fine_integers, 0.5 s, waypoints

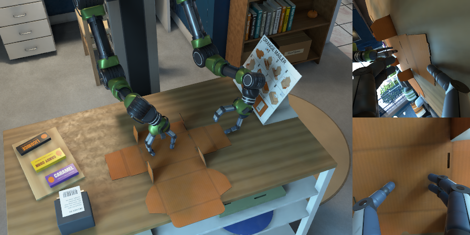R 670 -86 21, 21 -1 -98, 2 -100 1, 69, tips 0 -44 146, 12 42 147, -12 43 145. L 650 199 46, 9 -86 -50, 38 49 -78, 66, tips 0 42 145, 12 -41 147, -12 -41 147. Base. Camera 1705 -361 1241, -68 22 -70, 33 94 -2
66962,-8600,2050,31143,290,3299,6916,0,-4377,14567,1152,4222,14662,-1151,4276,14506,64961,19914,4631,4241,24773,-13968,6580,0,4232,14526,1152,-4058,14663,-1152,-4057,14682,0,0,0

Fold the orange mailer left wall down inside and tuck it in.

66928,-8568,950,31286,314,3239,6953,0,-4348,14574,1151,4259,14664,-1152,4253,14799,65084,19152,5169,4241,24784,-14010,6609,0,4270,14547,1152,-4091,14666,-1152,-4090,14684,5,9,0
